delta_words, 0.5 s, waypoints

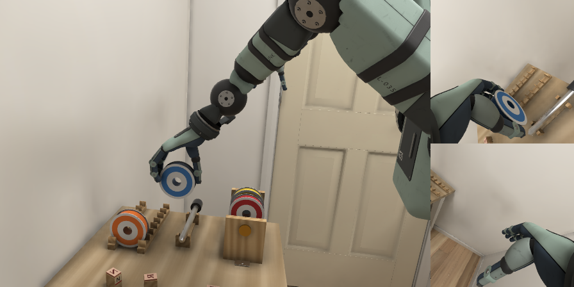R 172 59 991, 0 100 0, -93 0 36, 81, tips 13 -10 103, 18 89 104, 3 90 105, -11 90 102. L -67 236 620, -1 100 1, 99 1 -13, 72, tips 12 4 104, 18 -80 105, 3 -81 105, -10 -74 102. Base. Camera 1186, 1 25 97, 100 -5 0

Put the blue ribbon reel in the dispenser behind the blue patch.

R away 1 tipaway 0 L right 123 near 25 tipaway 0 close 14t500483501i500510501m500505500r500500500 B500500500
